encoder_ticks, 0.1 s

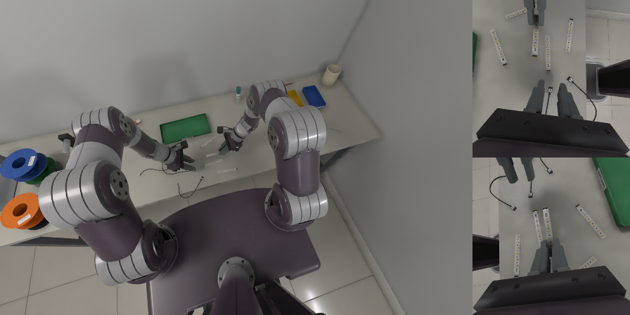R joints 3 42 57 64 -115 -40 -152, 433 -78 46, 0 58 -82, 100 0 0, 11. L joints 0 34 57 75 62 35 25, 396 79 63, -6 -50 -86, -99 12 0, 28. Torso joints 754. Camera 3 -18 849, 42 -13 -90, -29 -96 0
2080,2525,2694,2775,739,1598,318,11,2051,2437,2695,2898,2749,2441,2329,28,754

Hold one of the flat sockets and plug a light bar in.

2079,2524,2695,2776,739,1599,318,0,2055,2439,2694,2900,2736,2443,2324,28,754
